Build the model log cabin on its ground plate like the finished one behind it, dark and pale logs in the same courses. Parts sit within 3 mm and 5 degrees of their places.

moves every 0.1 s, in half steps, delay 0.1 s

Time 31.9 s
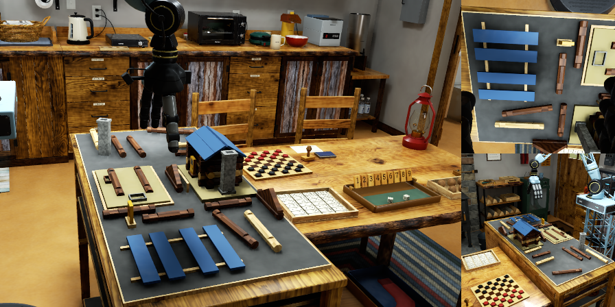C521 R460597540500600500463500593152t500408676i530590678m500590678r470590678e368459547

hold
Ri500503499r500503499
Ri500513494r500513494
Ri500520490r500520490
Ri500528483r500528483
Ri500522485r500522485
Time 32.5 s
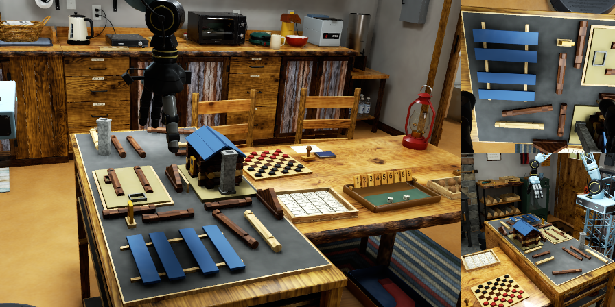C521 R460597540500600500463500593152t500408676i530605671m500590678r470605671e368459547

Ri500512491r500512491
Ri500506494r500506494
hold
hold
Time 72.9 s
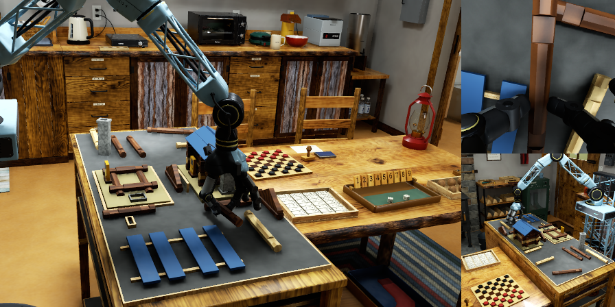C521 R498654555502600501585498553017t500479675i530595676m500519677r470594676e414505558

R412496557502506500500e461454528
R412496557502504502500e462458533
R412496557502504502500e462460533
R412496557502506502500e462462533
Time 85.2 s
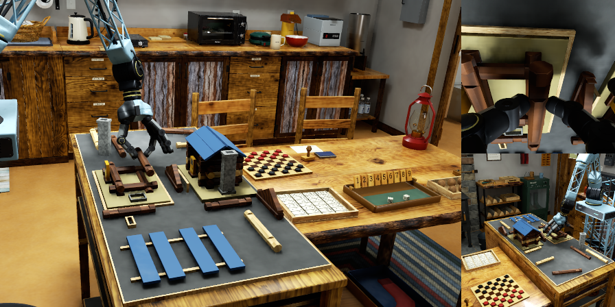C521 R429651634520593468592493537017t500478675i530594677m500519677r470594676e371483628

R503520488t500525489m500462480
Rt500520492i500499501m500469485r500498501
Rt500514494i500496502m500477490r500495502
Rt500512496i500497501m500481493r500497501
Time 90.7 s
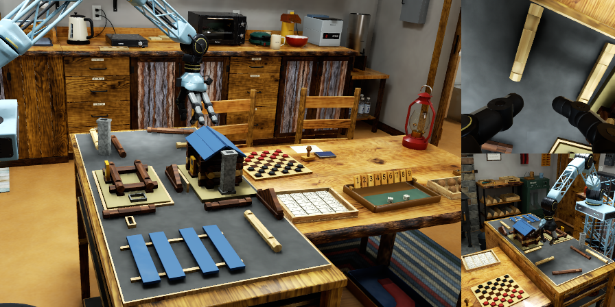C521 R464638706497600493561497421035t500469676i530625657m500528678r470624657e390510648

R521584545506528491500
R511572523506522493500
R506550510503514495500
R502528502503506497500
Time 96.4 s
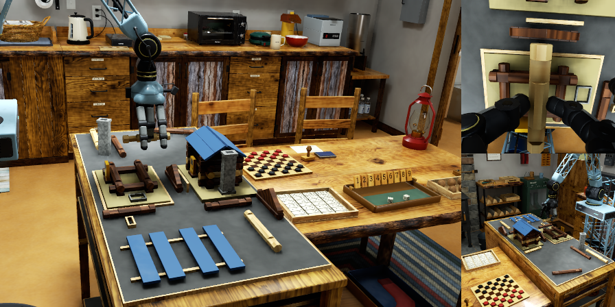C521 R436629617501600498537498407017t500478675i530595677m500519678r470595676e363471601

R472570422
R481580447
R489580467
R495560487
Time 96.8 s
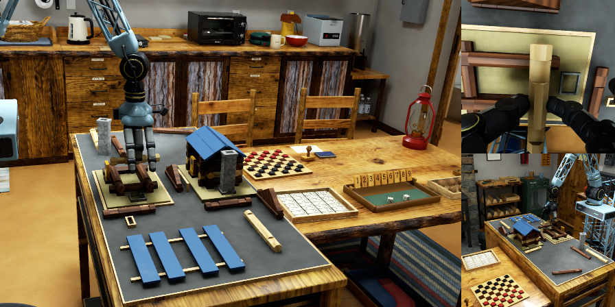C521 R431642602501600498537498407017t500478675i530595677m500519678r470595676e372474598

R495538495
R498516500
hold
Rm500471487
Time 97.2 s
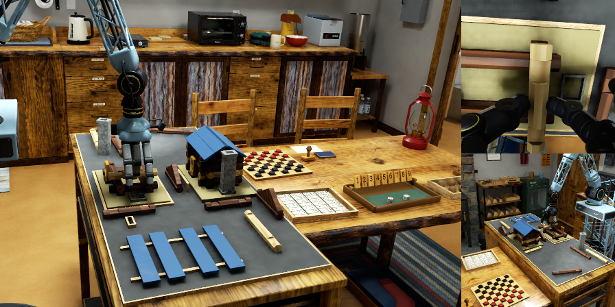C521 R430651600501600498537498407017t500478675i530595677m500519678r470595676e380478599

hold
R500500500
R500504500
R502508502
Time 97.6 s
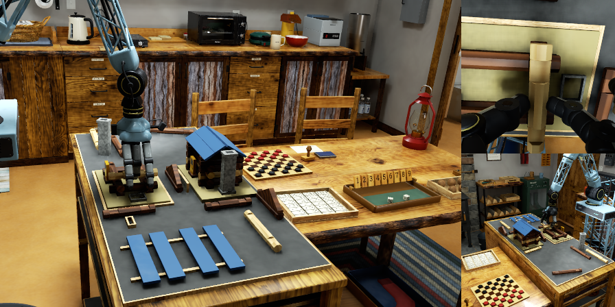C521 R430651600501600498537497407017t500478675i530595677m500519678r470595676e380478599

R502510502
R502512502
R500512500
R500512500
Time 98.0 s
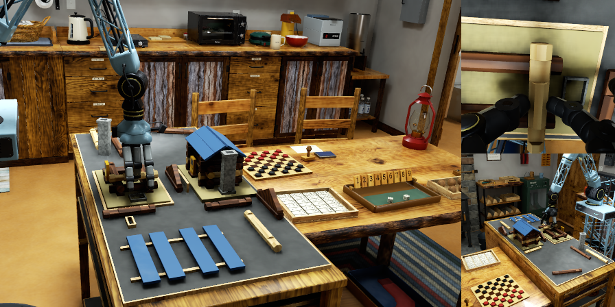C521 R430654600501600498537497407017t500478675i530595677m500519678r470595676e382479600

R500510500
R498510500
R498508500
R500508500t500515495m500478491
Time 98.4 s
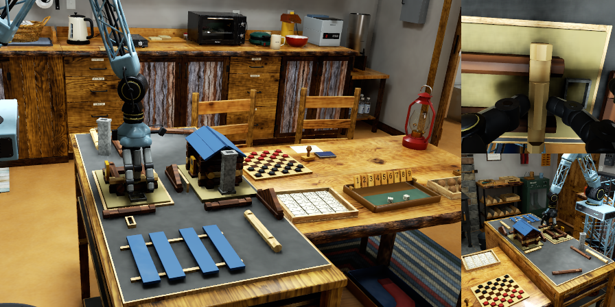C521 R430656600501600498537497407017t500478675i530595677m500519678r470595676e384480601

Rt500505499m500492498
Rt500499500m500500501
Rm500501500
Rt500499499
Rm500500499
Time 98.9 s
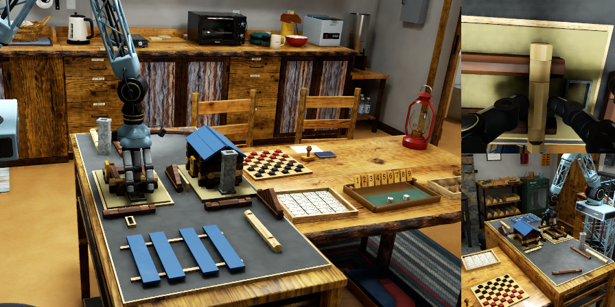C521 R430657600501600498537497407021t500477676i530595677m500521679r470595676e385481601

Rt500497500m500502499
Rt500494500i500510495m500505499r500510495
Ri500517491m500506500r500516491
Rt500497500i500521487m500504500r500517491
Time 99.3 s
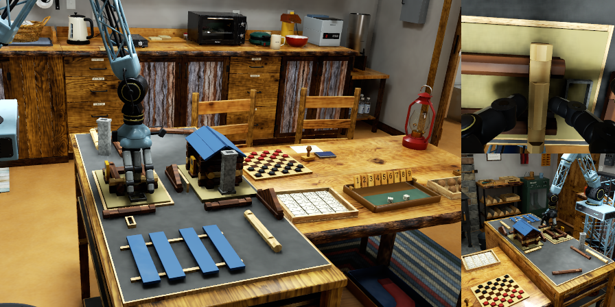C521 R430657600501600498537497407028t500473675i530599674m500524678r470599674e385481601

Ri500519487r500515490
Rr500513491
Ri500508493r500511491
Ri500504496r500508494
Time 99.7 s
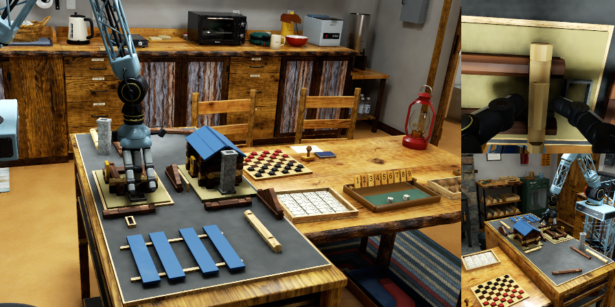C521 R430657600501600498537497407032t500471675i530621660m500527678r470619662e385481601

Ri500503497
R500498500i500505496
R500488500
R500474500
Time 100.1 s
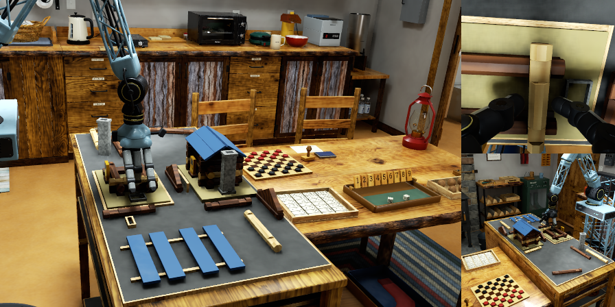C521 R430656600501600498537497407032t500471675i530623659m500527678r470625657e385481601

R502452500500492500500i500501499
R503436503500484500500
R510428510500472500500
R517430518500464502500
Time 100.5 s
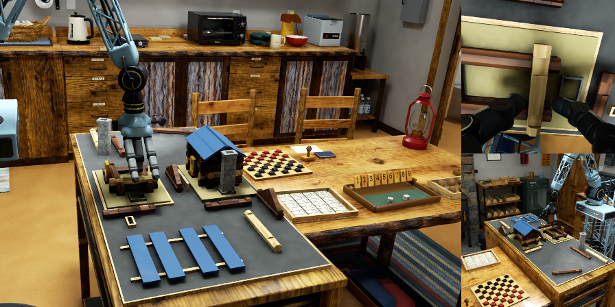C521 R431646601502600498543497410032t500471675i530625657m500527678r470624657e377476599

R523436525500460502500
R528446531500460502500
R531456535502460500500
R532464540502460500500
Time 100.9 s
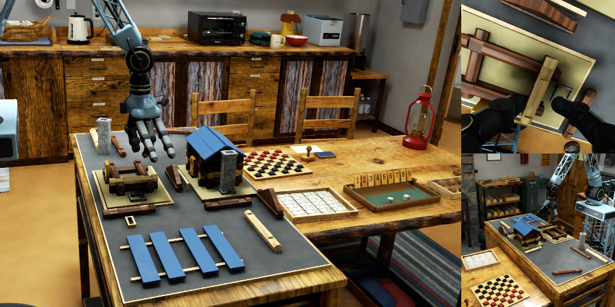C521 R435634606502600498567497426032t500471675i530625657m500527678r470624657e368471595

R535468538500460500500
R533472538500460502500
R534476540502460502500
R535482538502460500500
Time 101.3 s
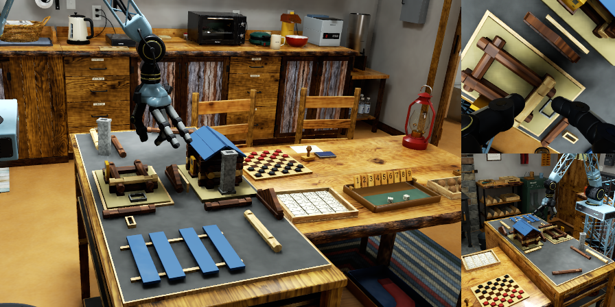C521 R442627614501600499585498448032t500471675i530625657m500527678r470624657e367471595

R535484538500460500500
R532486540500460500500
R532486540502460500500
R533488536502462500500
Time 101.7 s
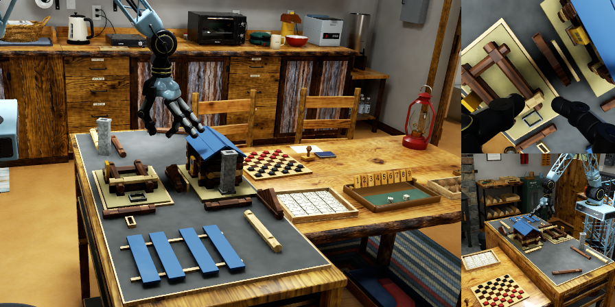C521 R449624623501600499597498474032t500471675i530625657m500527678r470624657e371473596

R531490535500462500500
R533492538500460500500e527512498
R532492540500460500500
R531492535500460500500
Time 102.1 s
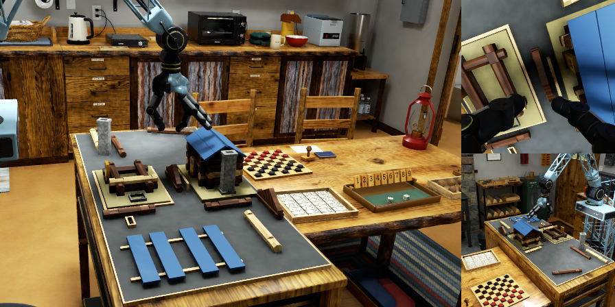C521 R455622630501600500600499502032t500471675i530625657m500527678r470624657e375475596

R531492537502460500500
R531492537502460502500
R531492535500460500500
R531492535500460500500
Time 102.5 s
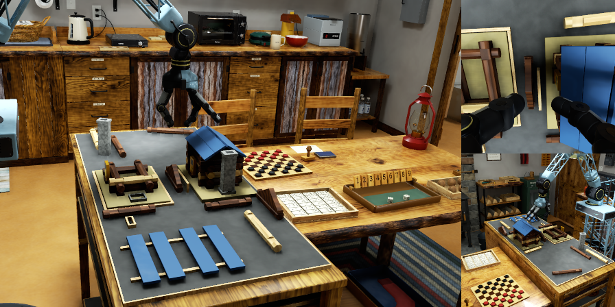C521 R461620638500600500595500531032t500471675i530625657m500527678r470624657e381478597

R531492537500462500500
R531492535500462500500
R533494536500460500500
R531492537500460500500
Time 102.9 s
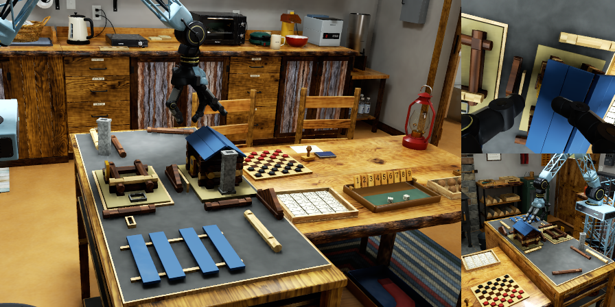C521 R468618645500600500583500556032t500471675i530625657m500527678r470624657e386481598

R533492538500460500500
R531492537500460500500
R533492536500460500500
R533492538500460500500
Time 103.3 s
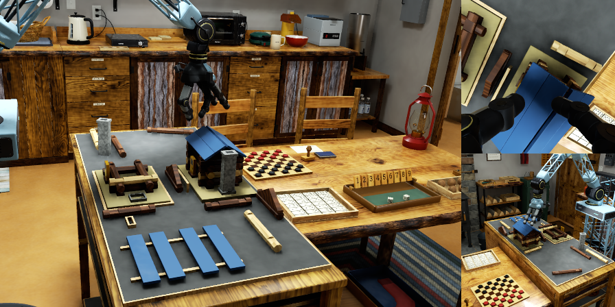C521 R474617653500600500563500577032t500471675i530625657m500527678r470624657e392485599

R535494538500460500500
R532496540500460500500
R532496540500462500500
R534498542500460500500
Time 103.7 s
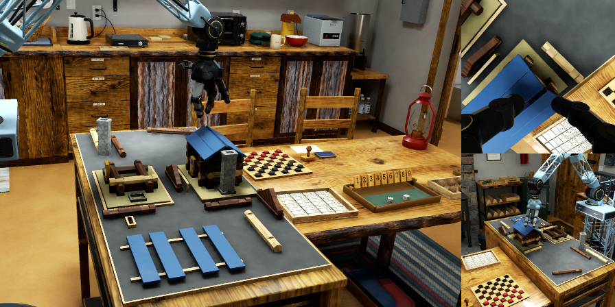C521 R480616661500600499539501592032t500471675i530625657m500527678r470624657e398491601

R536500543500460500500
R536502543500460500500
R536506543500462500500
R537510545500460500500
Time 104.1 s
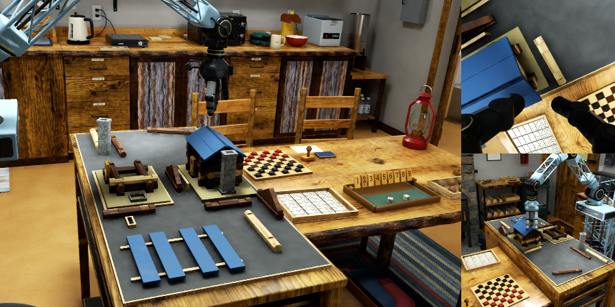C521 R487615670500600499512501599032t500471675i530625657m500527678r470624657e405498604

R539518545500460500500
R540526543500460498500
R534538542500460498500
R529550537500460498500
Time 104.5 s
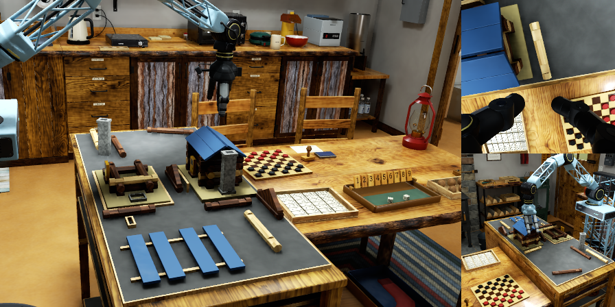C521 R495620679500600499483501599032t500471675i530625657m500527678r470624657e413507608

R521568527500462500500
R515582516500466500500
R507598506500478498500
R503608503
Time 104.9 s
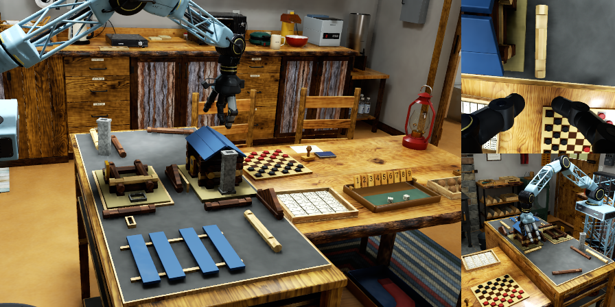C521 R499634684500600498459502591032t500471675i530625657m500527678r470624657e421519612

R498604500
R498592500
R498564500
R500540500e513524499
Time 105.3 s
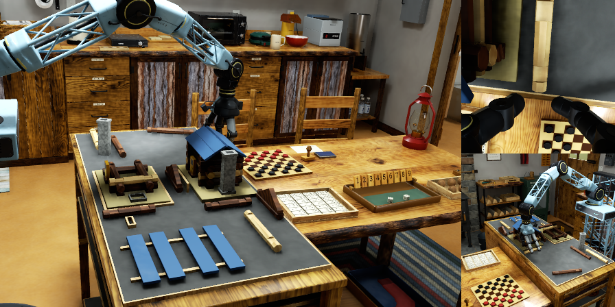C521 R499654684501600498457502590032t500471675i530624657m500527678r470624657e426528615

R500518500
hold
hold
hold
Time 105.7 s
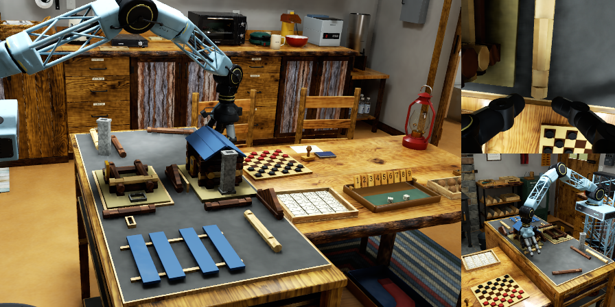C521 R499658684501600499457502590032t500471675i530625657m500527678r470624657e427532615

hold
R500510498
R500520498
R500530498
R500530500
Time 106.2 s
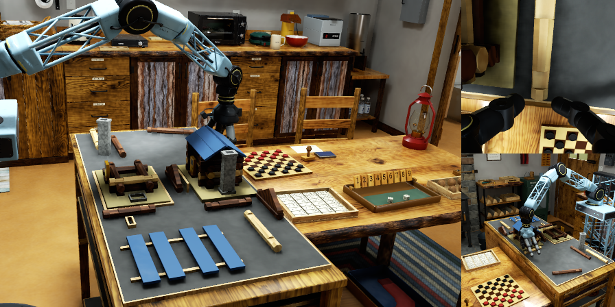C521 R499660684501600499457502590032t500471675i530625657m500527678r470624657e428532615

R500526500
R500520500
R500510500
Rt500500501
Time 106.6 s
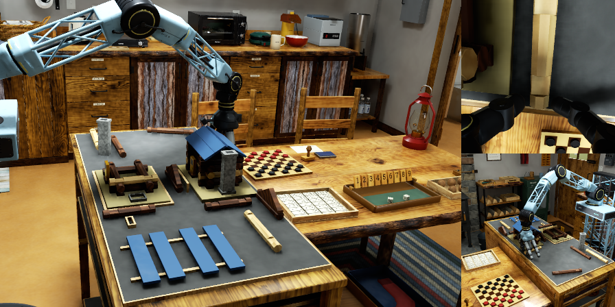C521 R499665684501600499457502590032t500471675i530625657m500527678r470624657e429535616

hold
Rt500502500m500497500
Rt500505500m500494500
Rt500505500
Rt500505500
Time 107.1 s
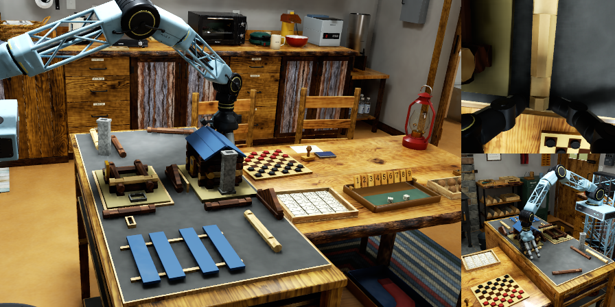C521 R499666684501600499457502590026t500474676i530625657m500524678r470624657e429536616

Rt500505500m500496500
Rt500501500m500499500
Rt500510496i500497502m500483494r500498501
R500500500500500502500t500520491i500494505m500468485r500495504
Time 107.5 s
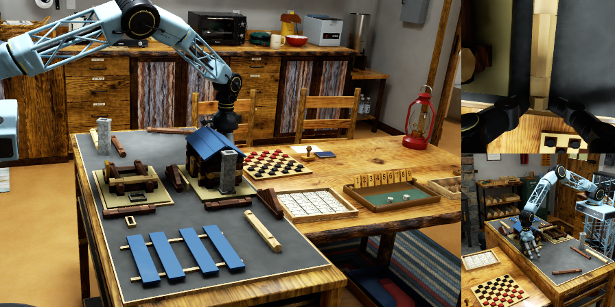C521 R499665684501600499457502590021t500477676i530624657m500522678r470624657e429536616

Rt500526487i500493506m500460478r500493506
Rt500524489i500492506m500463480r500492506
Rt500525489i500492506m500462480r500492506
Ri500492506r500492506
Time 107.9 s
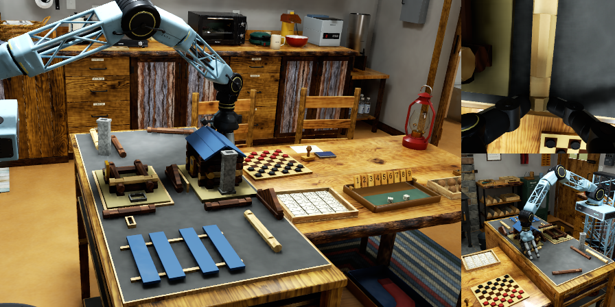C521 R499666684500600498457502590017t500479675i530616664m500520677r470616664e429536616

Ri500492505r500492505
R500494500i500492505r500492505
R500482498i500492505r500492505
R500458498t500524490i500492505r500492505
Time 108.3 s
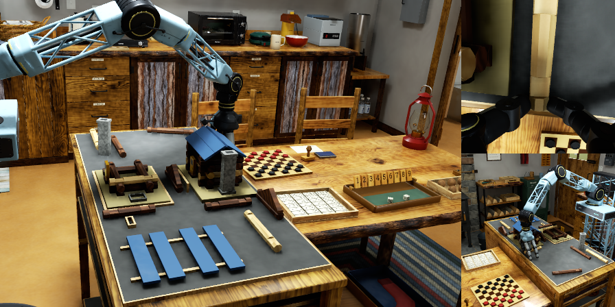C521 R499665684500600498457502590017t500479675i530606670m500520677r470606670e429536616

R500432498i500492504r500493504
R500406500i500496502
R500392500i500497501
R498382498t500523490i500497501m500463481r500498501
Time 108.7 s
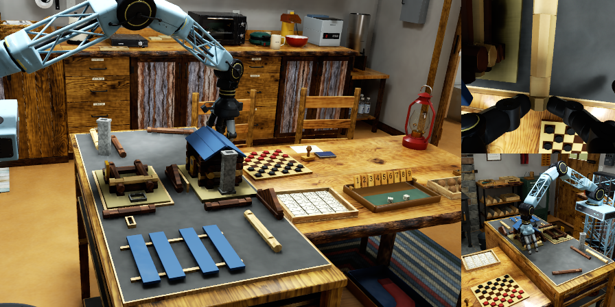C521 R499650684501600499457501590017t500479675i530598675m500520677r470599675e426529614

R495382495
R477390485500502502500i500497501m500464481
R451406469t500522490r500499500
R426430453500502502500m500464482
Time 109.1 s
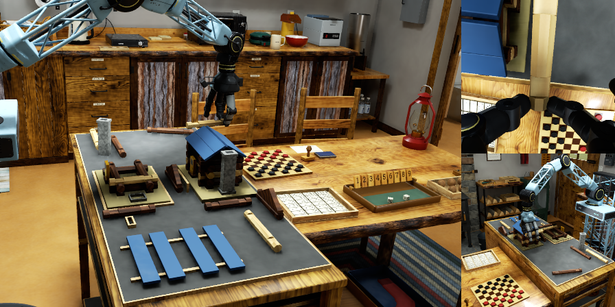C521 R496627682501600499458501591017t500479675i530595676m500520677r470598675e420516610

R411456440502502502500
R403480436501502504500r500498501
R402498434
R399508435499502504500
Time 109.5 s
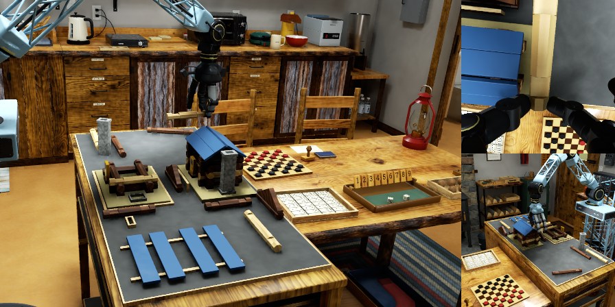C521 R479619670500600500459500591017t500479675i530594676m500520677r470596676e407498600

R399516435499502504500e449446454
R400520433501504504500e450454456
R402526434
R403534438501502504500
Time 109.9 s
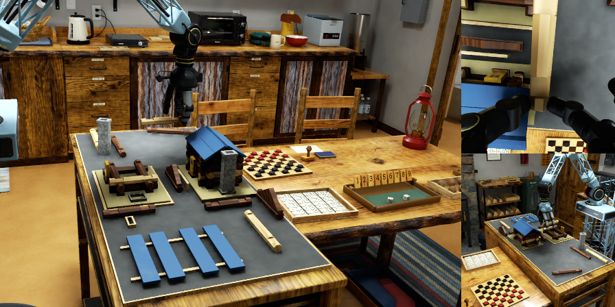C521 R459623656499600500461499592017t500479675i530594676m500520677r470595676e396487591

R406544441
R416558443499502504500
R425572449501502504500
R441582463501502504500
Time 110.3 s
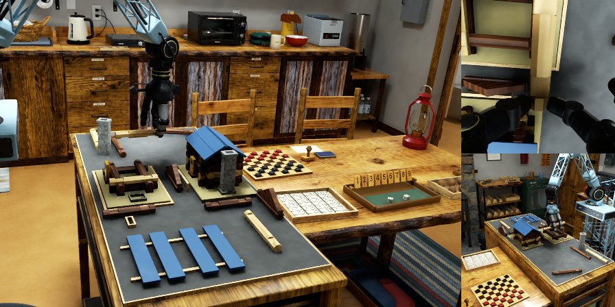C521 R441633644497600500462499592017t500479675i530594676m500520677r470595676e388481586

R460586475
R481574486
R491552496
R497528497
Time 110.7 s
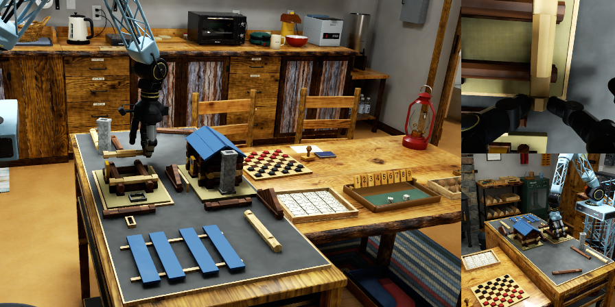C521 R434649639496600501462498593017t500479675i530594676m500520677r470595676e393485588

hold
hold
hold
hold
R500500500
